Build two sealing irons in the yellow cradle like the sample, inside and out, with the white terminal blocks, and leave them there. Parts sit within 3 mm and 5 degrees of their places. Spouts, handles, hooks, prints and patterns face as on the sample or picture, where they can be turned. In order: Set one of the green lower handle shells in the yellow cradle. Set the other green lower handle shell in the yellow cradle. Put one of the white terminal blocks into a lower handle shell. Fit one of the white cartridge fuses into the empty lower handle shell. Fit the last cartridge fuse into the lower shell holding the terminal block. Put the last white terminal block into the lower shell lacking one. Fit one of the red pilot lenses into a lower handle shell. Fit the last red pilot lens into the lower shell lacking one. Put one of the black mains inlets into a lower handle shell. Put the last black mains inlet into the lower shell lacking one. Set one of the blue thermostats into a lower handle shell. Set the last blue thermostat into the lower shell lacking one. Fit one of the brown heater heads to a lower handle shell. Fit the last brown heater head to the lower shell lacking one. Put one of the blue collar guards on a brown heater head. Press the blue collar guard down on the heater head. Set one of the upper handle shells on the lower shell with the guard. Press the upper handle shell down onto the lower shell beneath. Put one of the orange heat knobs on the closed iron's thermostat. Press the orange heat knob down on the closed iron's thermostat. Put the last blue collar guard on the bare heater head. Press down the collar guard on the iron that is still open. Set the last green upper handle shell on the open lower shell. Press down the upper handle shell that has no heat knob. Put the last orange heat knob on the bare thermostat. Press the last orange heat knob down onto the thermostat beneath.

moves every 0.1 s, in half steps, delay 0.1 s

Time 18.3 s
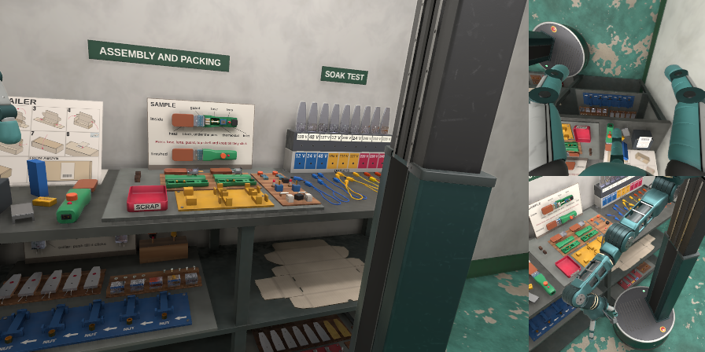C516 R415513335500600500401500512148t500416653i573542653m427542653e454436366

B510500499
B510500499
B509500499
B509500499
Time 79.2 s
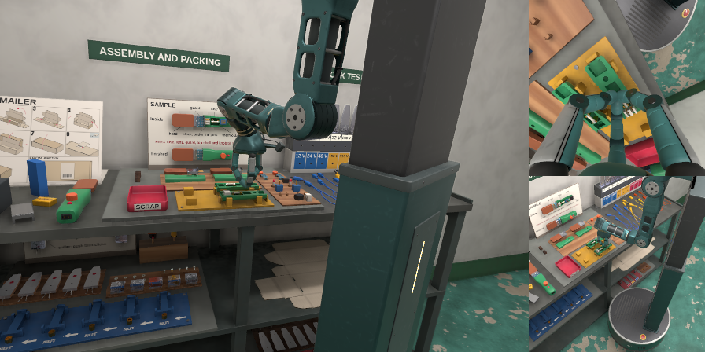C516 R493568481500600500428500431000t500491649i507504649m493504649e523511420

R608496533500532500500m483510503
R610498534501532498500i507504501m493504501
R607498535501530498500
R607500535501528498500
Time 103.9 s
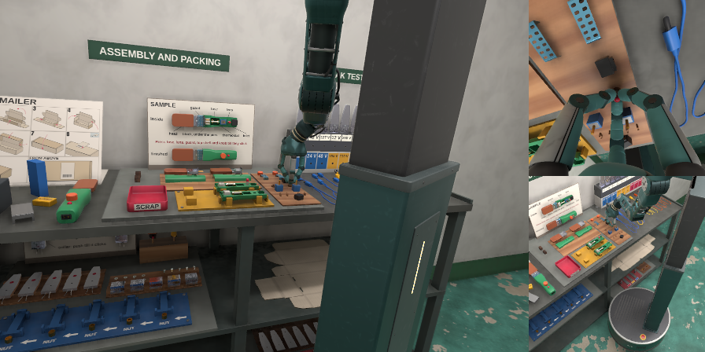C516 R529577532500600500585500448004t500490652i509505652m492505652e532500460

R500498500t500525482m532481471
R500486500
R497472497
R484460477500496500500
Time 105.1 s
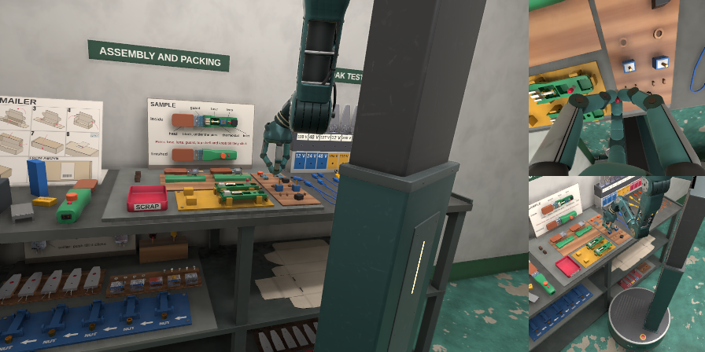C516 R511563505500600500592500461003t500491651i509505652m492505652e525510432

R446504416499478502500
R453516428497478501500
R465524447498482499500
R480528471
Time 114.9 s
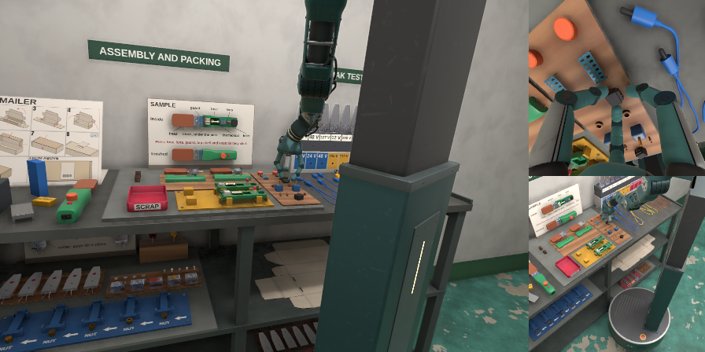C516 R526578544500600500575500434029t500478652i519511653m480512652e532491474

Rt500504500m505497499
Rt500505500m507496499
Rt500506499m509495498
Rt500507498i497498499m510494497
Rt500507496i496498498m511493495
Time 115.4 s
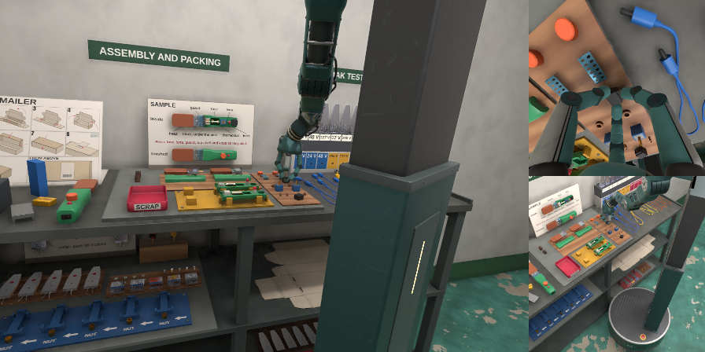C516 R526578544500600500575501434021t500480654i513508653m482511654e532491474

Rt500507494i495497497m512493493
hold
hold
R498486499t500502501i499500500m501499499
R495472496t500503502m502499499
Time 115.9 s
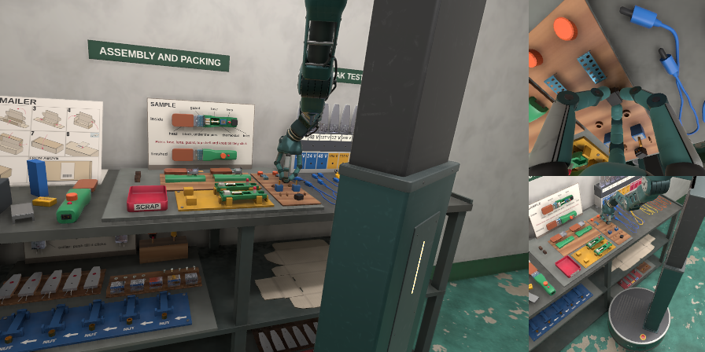C516 R526577544500600500575500434022t500479652i513507652m482511653e532492473

R482462477500502500500t500504502
R467454457t500505501i498499500m505497498
R452456437500504500500t500506499i497498499m507496497
R442462423t500507496i496498498m509495496
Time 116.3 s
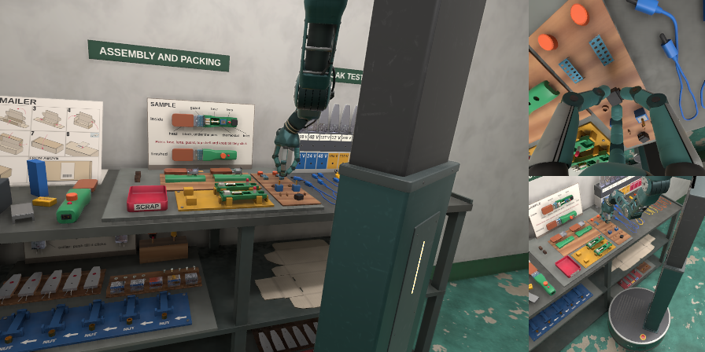C516 R522569538500600501575501433022t500480655i513508653m481511653e529499463

R435472416
R433478415
R433486415t500501497i500500499m502499499
R435494416499498502500t500501496i499500499m504498499
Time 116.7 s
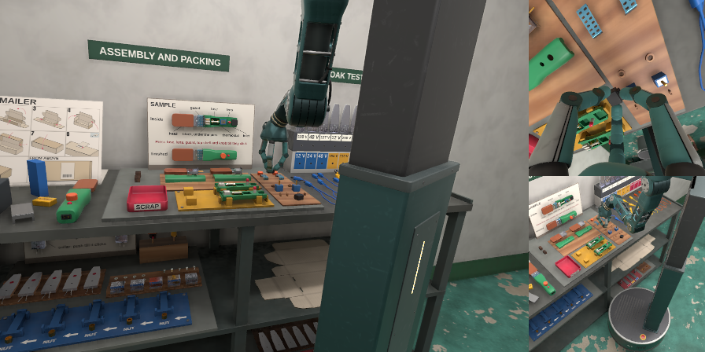C516 R508564521500600501574501432021t500480654i512507653m482511653e524507444

R443506426t500502495m505497499
R457520441499498502500t500504496i498499499m507496498
R474526466t500505499m508495498
R489526486500498500500t500506502i497498500m510494497
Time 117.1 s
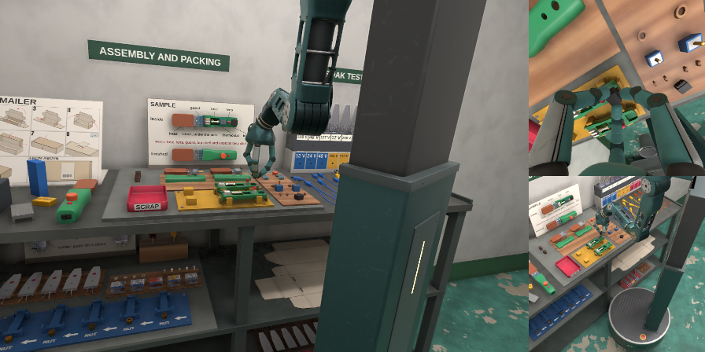C516 R498566506499600501575501434022t500479650i513507652m481511653e522511430

R498518499
hold
hold
Rt500502498i500500498m501499497
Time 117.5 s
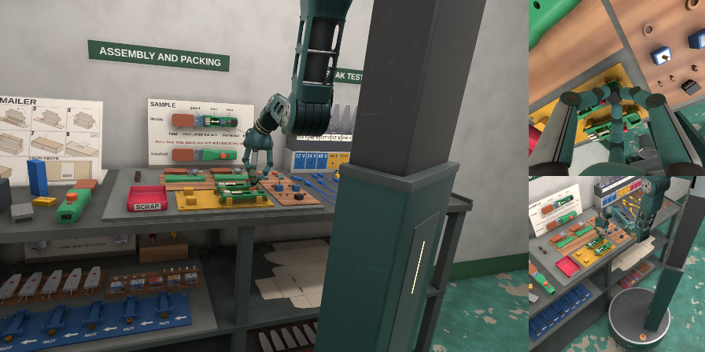C516 R497569506499600501575501434021t500479654i512507653m482510654e522511428

Rt500503497m500500497
R500502500495500498500t500504496i499500497m499501497
R499504502488500492500t500505496m502499497
R497504501490500493500i498499499m505497497
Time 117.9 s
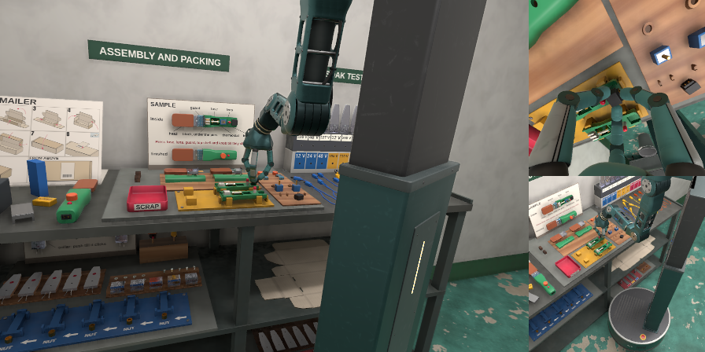C516 R497569506501600498575499434022t500480651i513507651m480512652e522511429

R497506501t500505500i498499501m509495498
R500508500
R501508498
R501508498t500501501i499500501m503498501
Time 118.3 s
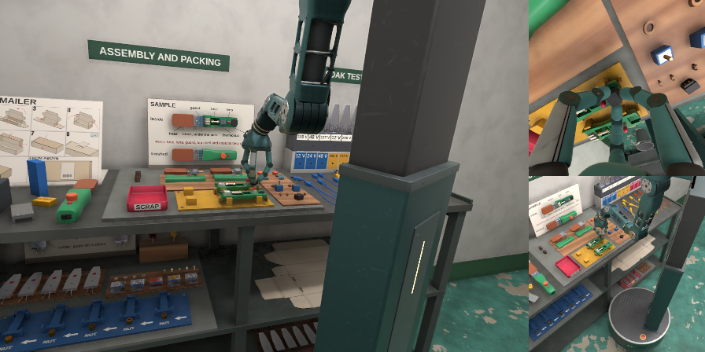C516 R497571506503600495575495434021t500480653i512507653m481511653e521510432

R500510500t500501500m505497500
R500510500m506496499
Rt500503499i498499499m508495498
Rt500504498i498499498m510494496
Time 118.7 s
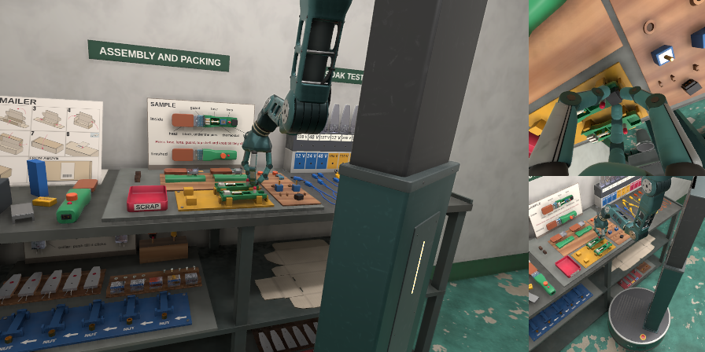C516 R497572506503600495575495434022t500479653i513507654m481511654e521510432

Rt500505497i498499497m510494495
hold
Rt500493500i502501500m498501500
Rt500489500i504502501m496503501
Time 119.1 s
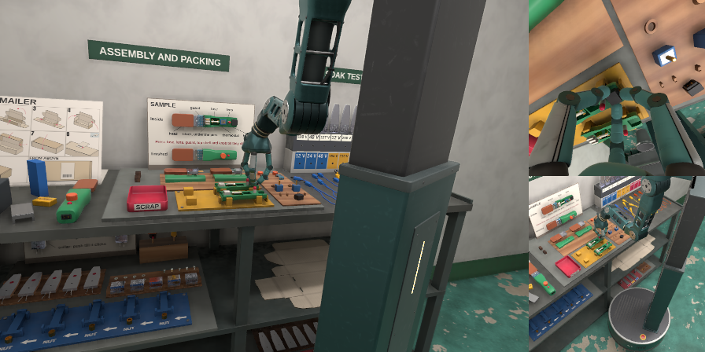C516 R497572506503600495575495434021t500478653i512507652m482510654e521510432

Rt500486500i504502502m494503501
Rt500495500i501501501m497502500
Rt500504500
Rt500508500m501500499
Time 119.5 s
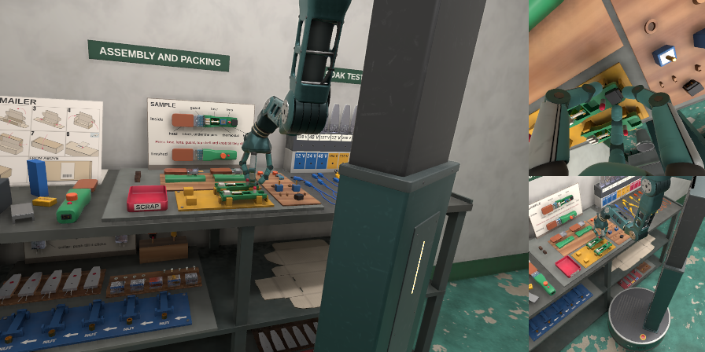C516 R497572506503600495575495434034t500468653i515509653m478513654e521510432

Rm500500499
Rt500503500m500500499
hold
hold
R500492500
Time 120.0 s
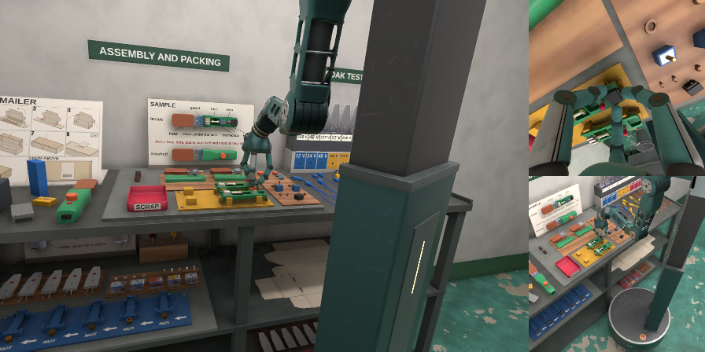C516 R497572506503600495575495434029t500474653i515509653m478513653e521510432

R500486500
R500484500
R500488500
R500492500
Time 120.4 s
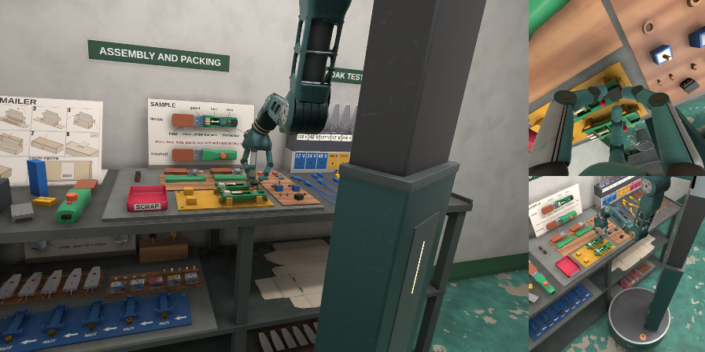C516 R497569506503600495575495434029t500474653i515509653m478513653e521510432

hold
hold
hold
R512494497501502498500t500498500i509505500m498501500
R532490492503504499500
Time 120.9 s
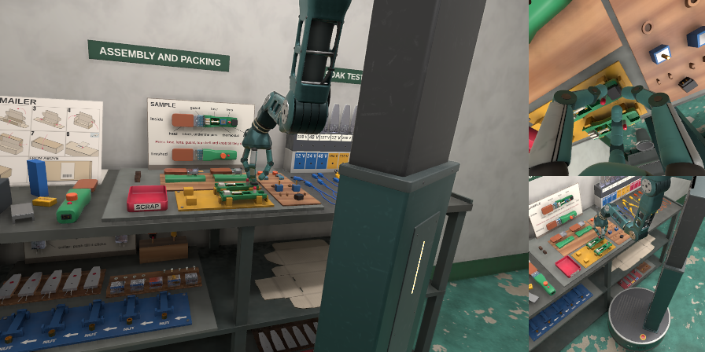C516 R497569506503600495575495434029t500474653i515509653m478513653e521510432

R563490487502508501500
R590492481503512503500
R605498477504514502500
R607506478504516502500
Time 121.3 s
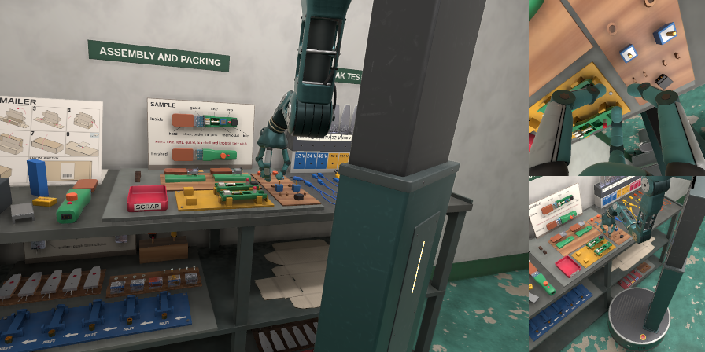C516 R512567503501600497570497429038t500472653i524514653m476514653e524511427

R597516480504514502500
R580524483504512502500
R551528490503508499500
R521526496501504498500
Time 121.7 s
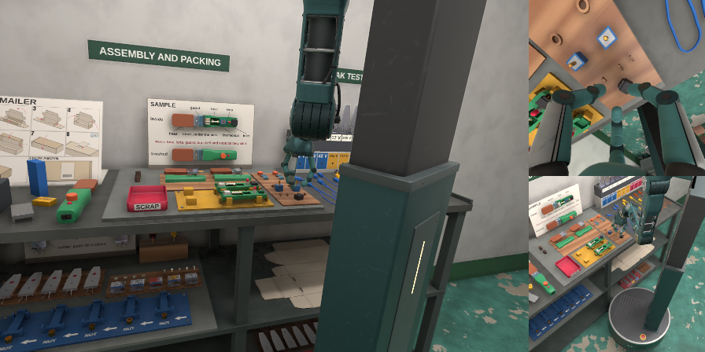C516 R531570499499600500563501422039t500472653i524514653m476514653e525511422

R505516498
R502506501
hold
hold
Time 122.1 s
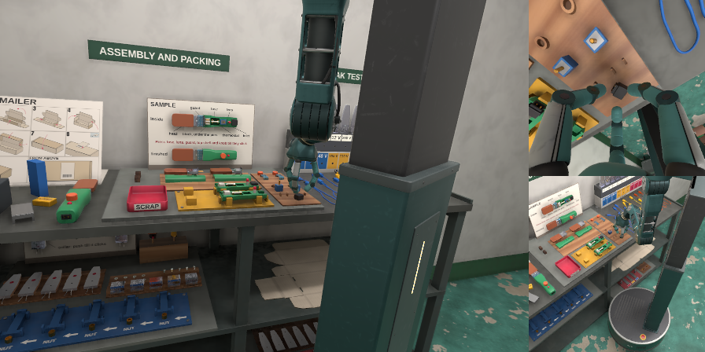C516 R532573499500600500562500422039t500472653i524514653m476514653e525511421

R498510499
R500520500500502500500
R500524500
R500520500
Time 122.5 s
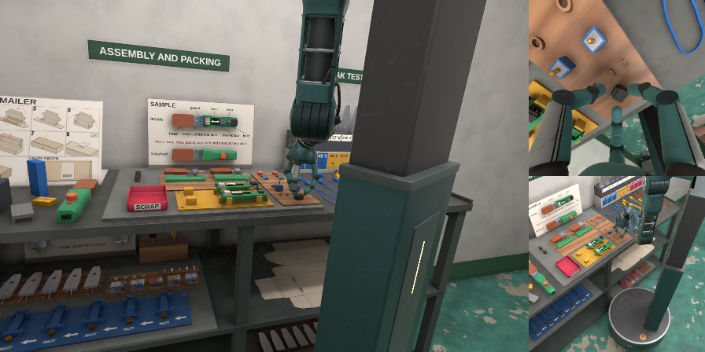C516 R532577499500600500562500421039t500472653i524514653m476514653e525511422

R500512500
hold
hold
Rt500510500i493496500m507496500
Rt500513500
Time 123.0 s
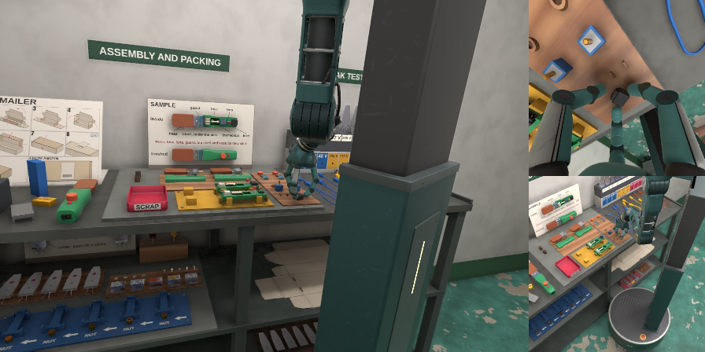C516 R532578499500600500562500421038t500473653i524514653m477514653e525511422

Ri494497499
Ri497498499m503498499
Ri495497498m504498498
Rt500502499i494496497m506497496
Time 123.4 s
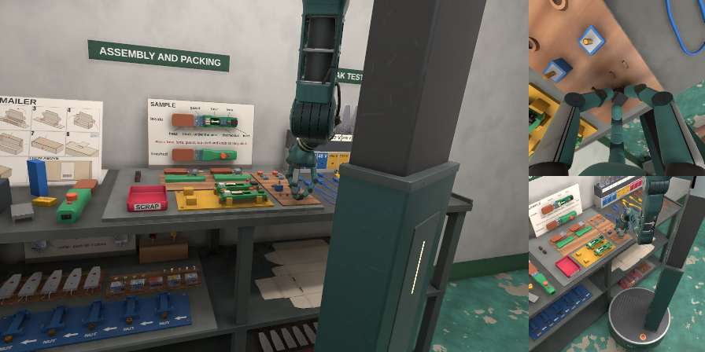C516 R532578499500600500562500421023t500485653i519511653m481511654e525511422

Rt500503499i492495496m507496496
Rt500504499i491495496m508495496
Rt500504499i490494495m509495496
Ri489494495m510494496
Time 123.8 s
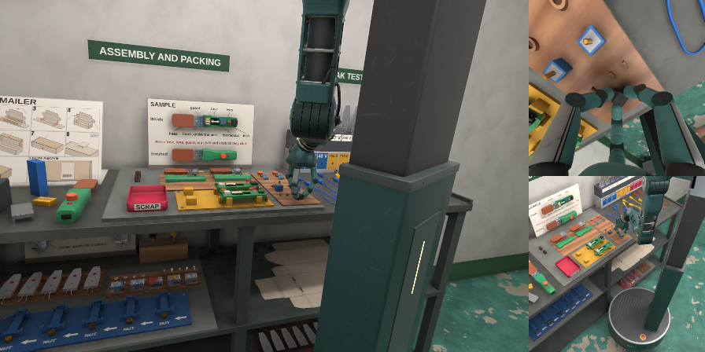C516 R532578499500600500562500421021t500486653i518510653m482510652e525511422

hold
hold
R498486499500498500500
R496470498500490500500
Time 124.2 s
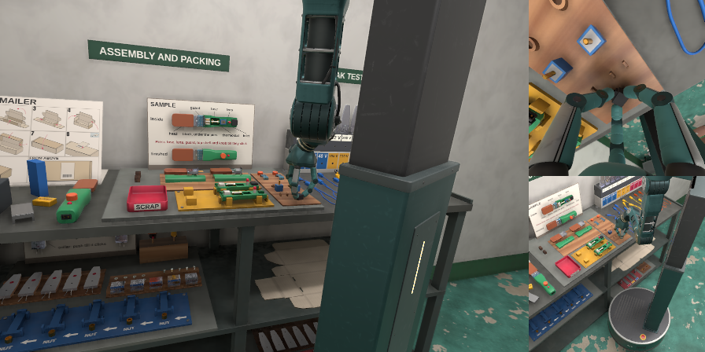C516 R532578499500600500562500421021t500486653i518510653m482510653e525511422

R493464497500468500500
R489466495500444500500
R485470493500428500500
R483476494498422499500
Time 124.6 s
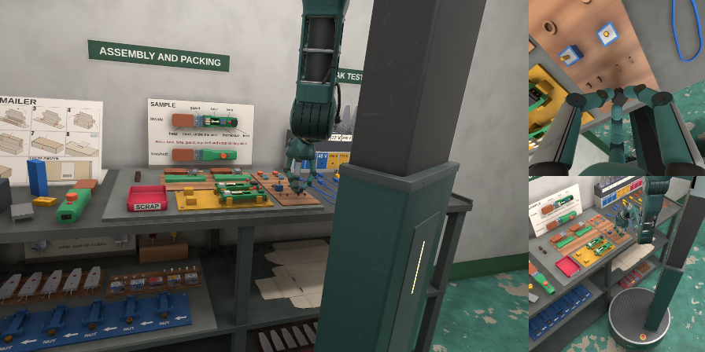C516 R530571498500600501582500442021t500486653i518510653m482510653e526511425

R481484494498420499500
R481486494500422500500
R483488494500428500500
R485490500500436500500
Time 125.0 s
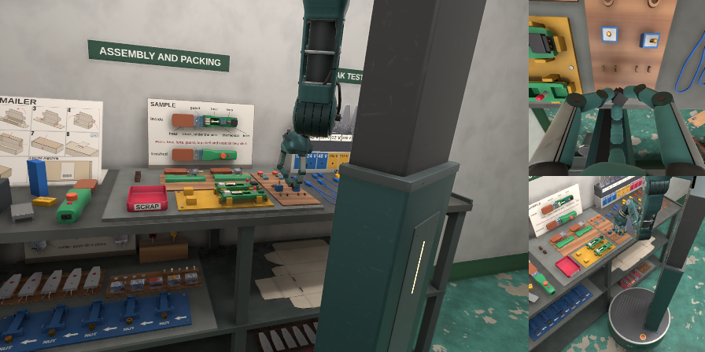C516 R526567496501600501600499496021t500486653i518510653m482510653e527510432

R486494516507442499500
R485496533515446496500
R482498549523444493500
R478498558529438489500
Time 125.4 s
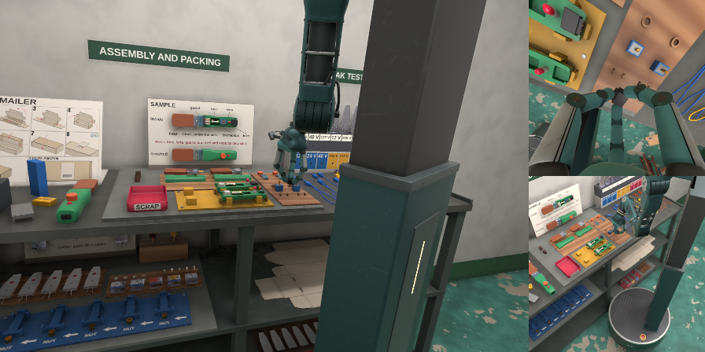C516 R524566500501600507594497533021t500486653i518510653m482510653e527509436

R474498556531432485500
R475498550530430483500
R475498541526428481500
R475496535522428479500
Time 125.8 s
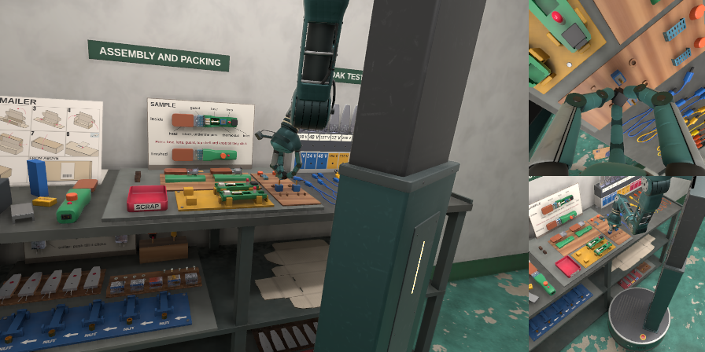C516 R519566512502596529568477570021t500486653i518510653m482510653e525508442

R477496527520426476500
R478498519516426474500
R478498510512424474500
R479496502508424473500
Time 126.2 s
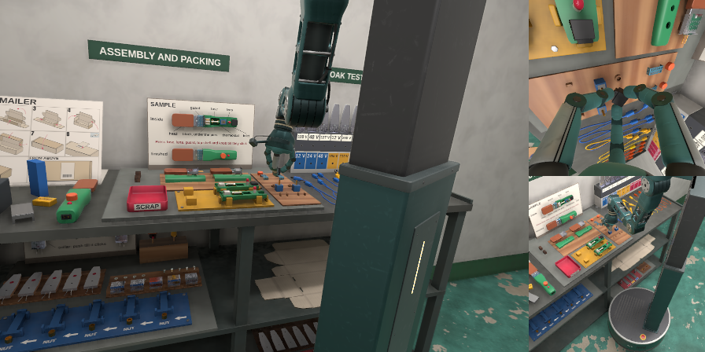C516 R514565518499590543518458589021t500486653i518510653m482510653e522508443

R479496493503424473500
R480498486500424471500
R484498477495426472500
R485498469492426470500
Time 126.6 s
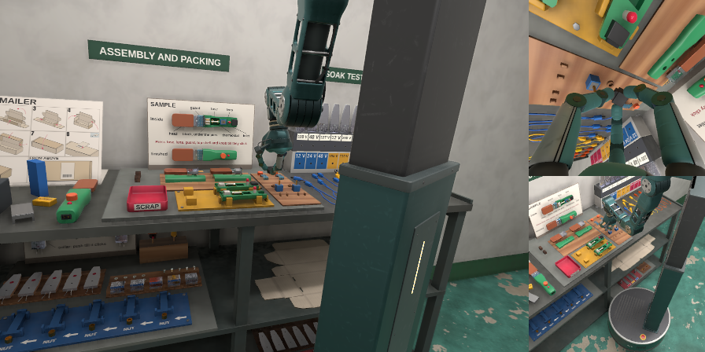C516 R510564517492590543460458581021t500486653i518510653m482510653e519508442

R485496460486426472500
R486496452484428473500
R489498442479430473500
R489498436477434474500
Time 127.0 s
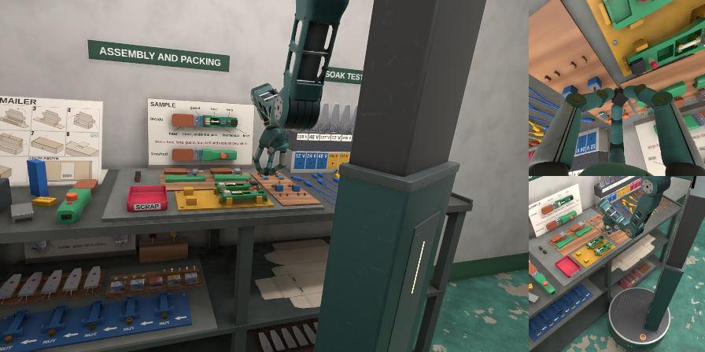C516 R507564509491595530417477550021t500486653i518510653m482510653e518509438

R492500430474436480500
R494500427472440483500
R497502433475448487500
R497504448481456489500
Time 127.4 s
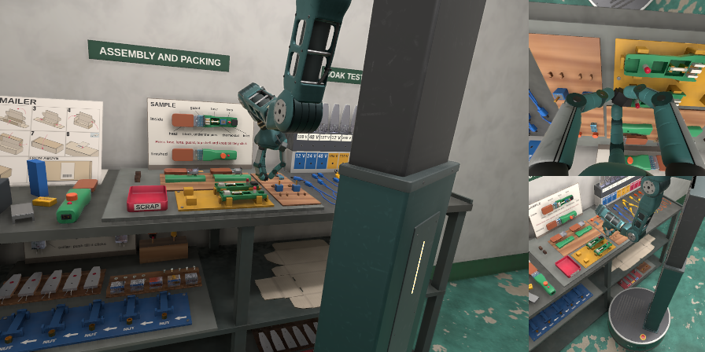C516 R505564494498600510400497509021t500486653i518510653m482510653e518510431

R494510469489456495500
R493518486496456498500
R493522497500468500500
R496524498500486500500
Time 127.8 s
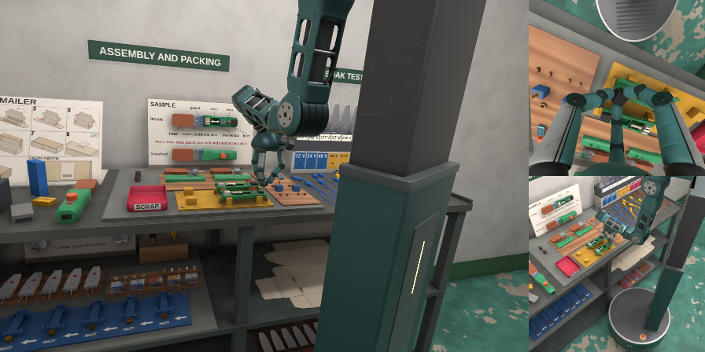C516 R504566486502600501403502476021t500486653i518510653m482510653e520511425

R498516499499496502500
hold
hold
hold
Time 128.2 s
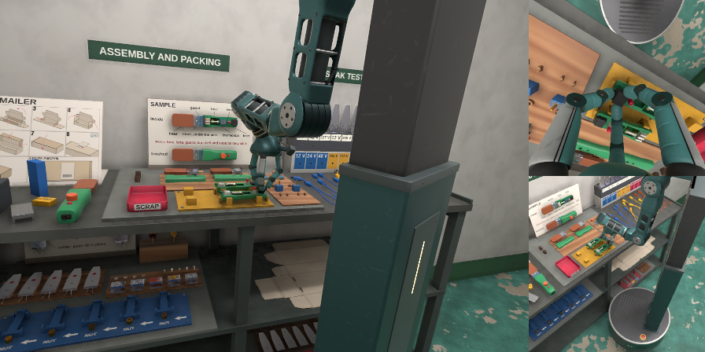C516 R504569486501600500405501469021t500486653i518510653m482510653e521511424

R500502500502498495500
R499504502502498490500
R497504501
R497506501
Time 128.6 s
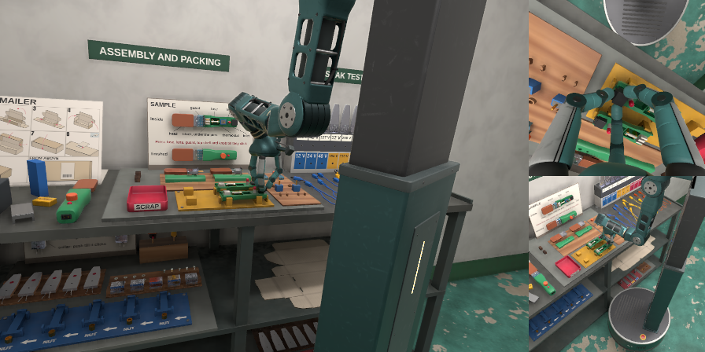C516 R504570486505600501405505468021t500486653i518510653m482510653e520511424

R500508500
R500508500
R500508500
R500508500
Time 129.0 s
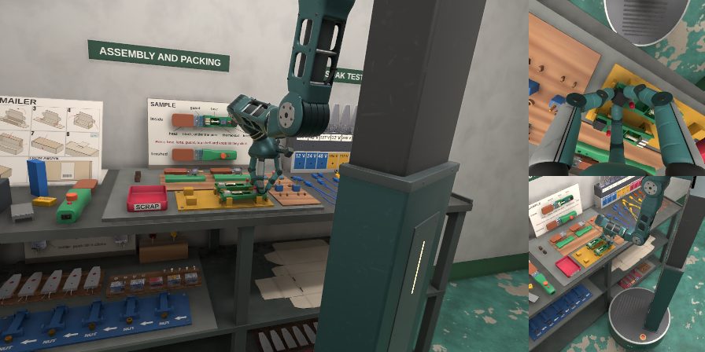C516 R504571486505600501405505468021t500486653i518510653m482510653e520511425

R500506500
hold
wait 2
Rt500493500i506503500m494503500
Rt500490500i509505500m491505500
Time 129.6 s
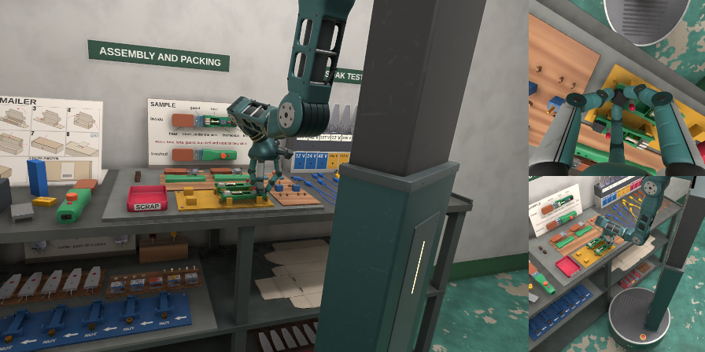C516 R503572486505600501405505468021t500486653i518510653m482510653e520511425

Rt500489499i509505499m491505499
Rt500499500i504503500m496503500
Rt500504500i498499500m501499500
Rt500506500m504498500
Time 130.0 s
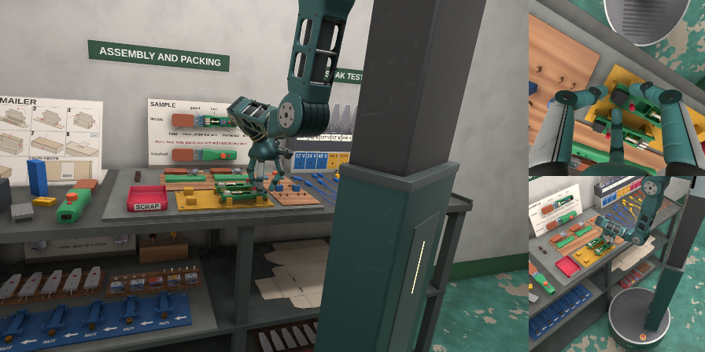C516 R504572486505600501405505468039t500477653i526515652m474515652e520511425

Ri496498500m504498500
hold
hold
hold
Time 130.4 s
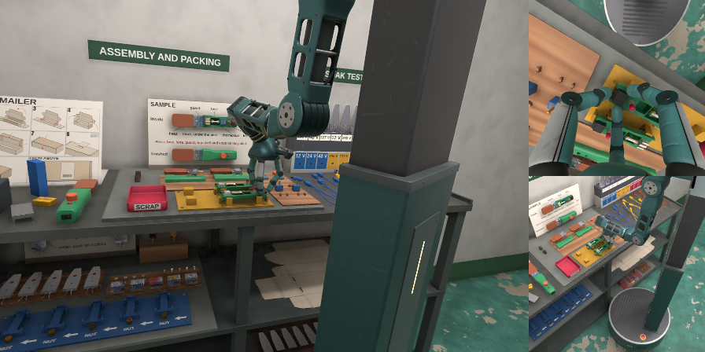C516 R504572486505600501405505468030t500482652i522513652m478513652e520511425

R500492500
R500486500
R500486500
R500488500
R500492500
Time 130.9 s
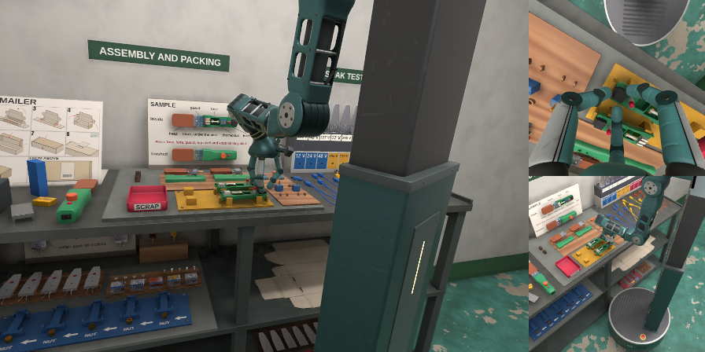C516 R504570486505600501405505468030t500482652i522513652m478513652e520511425

hold
hold
hold
R508494510500494500500t500502500i496498500m504498500
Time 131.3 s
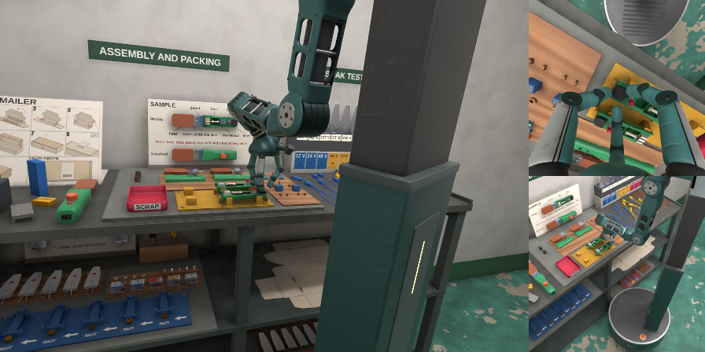C516 R504569486505600501405505468030t500482652i522513652m478513652e520511425

R520490524498488499500i492495500m508495500
R539484544497478501500t500507497i492495496m508495496
R555482562498468504500t500501500i499500500m501500500
R567482576498458504500i498499501m502499501
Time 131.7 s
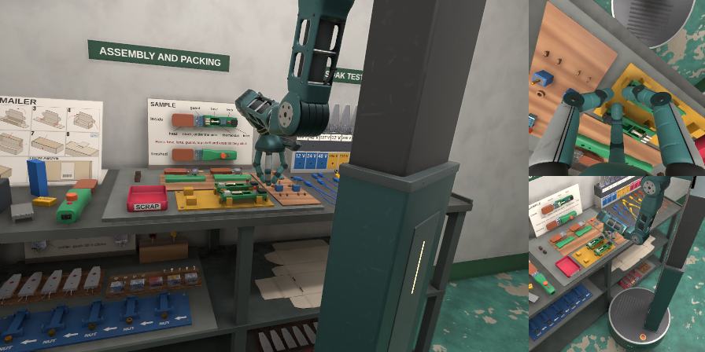C516 R509567493504600500410504457015t500487651i514508650m485508650e520511426

R569486580499454502500t500506497i491495496m509495496
R571490580499452502500t500499501i500500501m500500501
R568496577500450504500t500501500i499499500m501499500
R561506569501454503500t500507497i490494495m510494495
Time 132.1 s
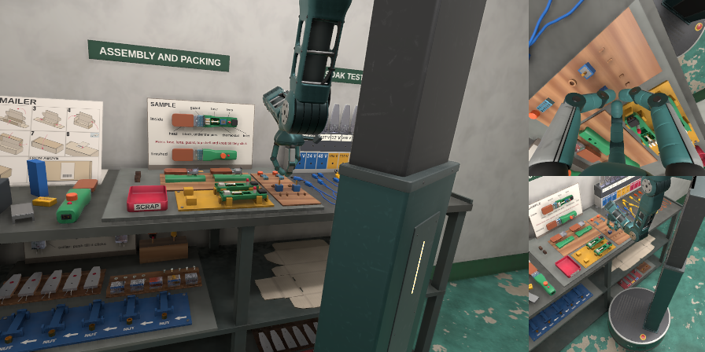C516 R525564511501600499432500427012t500487652i513507651m487507651e522510433

R551516558502460501500t500497501i501500501m499500501
R532522536502476501500t500495502
R513522515502490501500
R502516501502496501500
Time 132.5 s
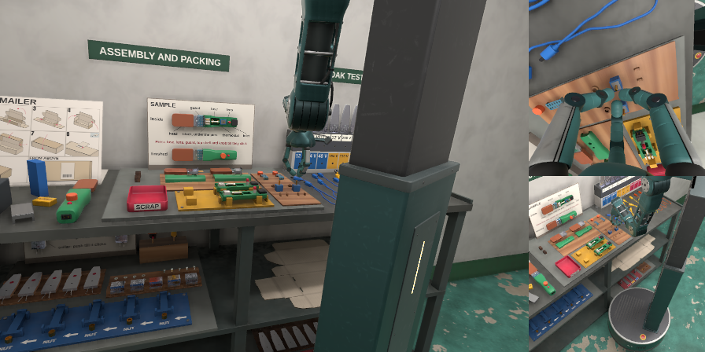C516 R533568520500600500447500415012t500485652i512507651m488507651e524509438

hold
R498500499500500500500
hold
R500502500
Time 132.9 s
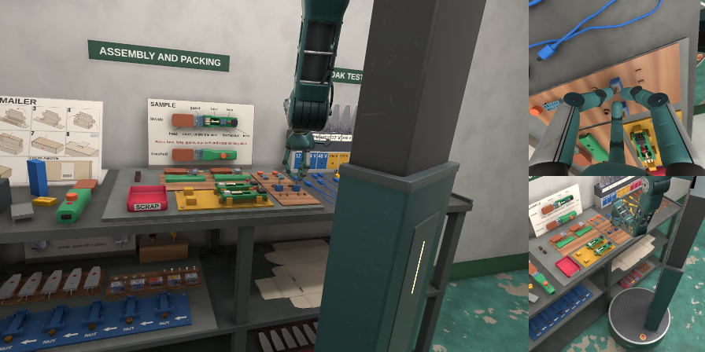C516 R533569520500600500448500415014t500484652i513508652m487508652e524509438

R500510500
R500518500
R500522500
R500522500
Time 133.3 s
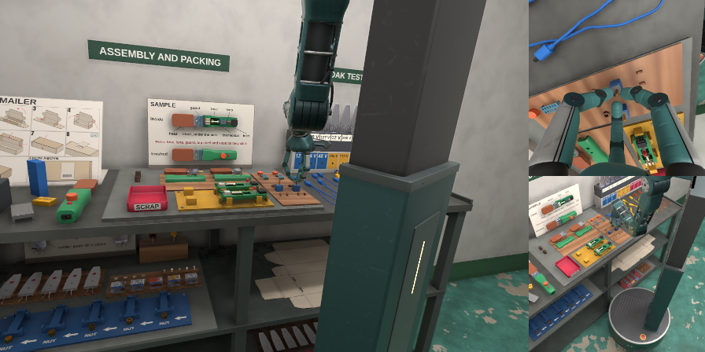C516 R533571520500600500448500415014t500484652i513508652m487508652e524509439

R500514500
hold
hold
Rt500503500i498499500m502499500
Rt500505500i497498500m503498500
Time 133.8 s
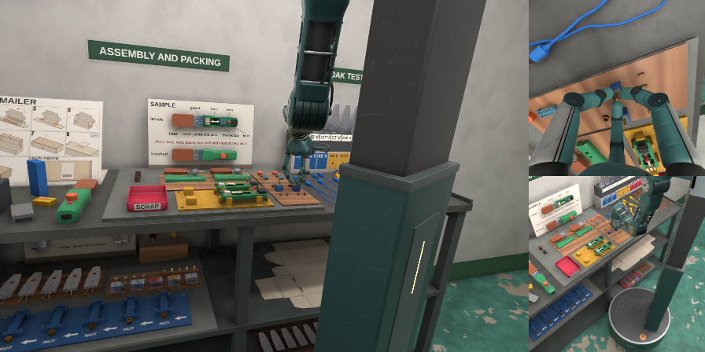C516 R533574520500600500448500415014t500485652i513507652m487508652e524509439

Rt500505500i496498500m504498500
Rt500505500i496498500m504498500
Rt500505500i496498500m504498500
Rt500505500i496498500m504498500
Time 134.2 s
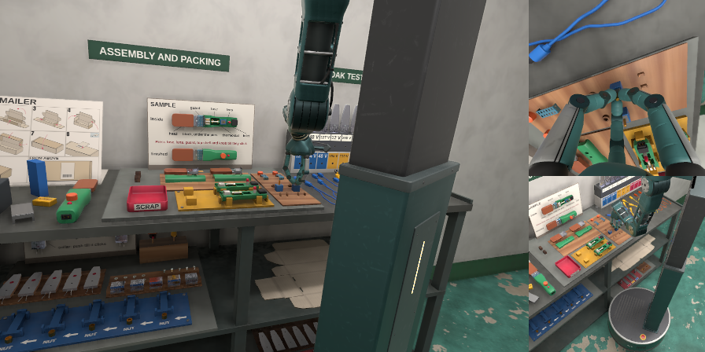C516 R533574520500600500448500415004t500491653i509505653m491505652e524509439

Rt500502499i497498499m502499499
Rt500507495i491495494m509495494
Rt500511493i485492490m514492490
Rt500513492i484491489m516491489
Rt500512493
